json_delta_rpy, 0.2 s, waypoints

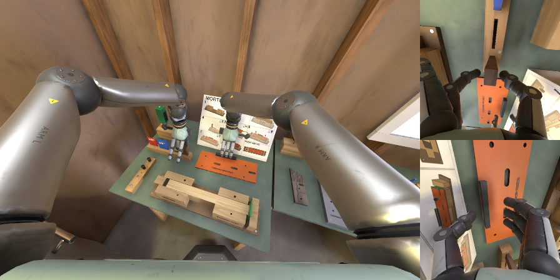R 611 -90 915, -28 7 -96, -92 25 29, 50, tips 0 -35 144, 23 33 147, 0 33 147, -23 33 147. L 611 147 950, -6 2 -100, 95 -30 -6, 35, tips 0 27 145, 23 -102 130, 0 -25 147, -23 -103 129. Base. Camera 137 1 1523, 68 1 -74, 1 -100 0

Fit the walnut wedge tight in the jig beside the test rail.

{"right": {"position": {"x": 0.3, "y": 0.1, "z": 0.3}, "grip": 0.41, "thumb": {"thumb_x": 0.0, "thumb_y": -0.3, "thumb_z": 0.0}, "index": {"index_x": 0.0, "index_y": 0.5, "index_z": 0.0}, "ring": {"ring_x": 0.0, "ring_y": 0.9, "ring_z": 0.0}}, "left": {"position": {"x": 2.0, "y": 0.0, "z": 2.0}, "grip": 0.21, "thumb": {"thumb_x": 0.0, "thumb_y": -1.0, "thumb_z": 0.0}, "index": {"index_x": 0.0, "index_y": -1.5, "index_z": -0.6}, "middle": {"middle_x": 0.0, "middle_y": 1.9, "middle_z": 0.0}, "ring": {"ring_x": 0.0, "ring_y": 0.0, "ring_z": 1.0}}, "base": {"forward": 0.7, "left": 0.1, "turn_left": 0.0}}
